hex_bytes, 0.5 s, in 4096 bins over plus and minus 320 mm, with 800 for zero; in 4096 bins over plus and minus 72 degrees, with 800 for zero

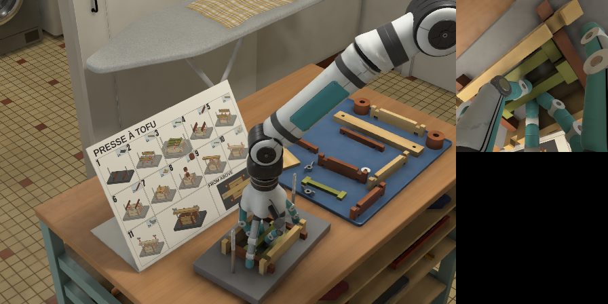R 73 1039 1116, 1 100 0, -78 1 62, 13, tips 0 -14 147, 89 -29 145, 8 11 146, -9 12 146, -89 -29 145. Base. Camera 1086, 0 59 81, 100 1 0

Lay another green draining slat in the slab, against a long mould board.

800800835800800800FFF800800800800800800800800800800800800800800800800800800
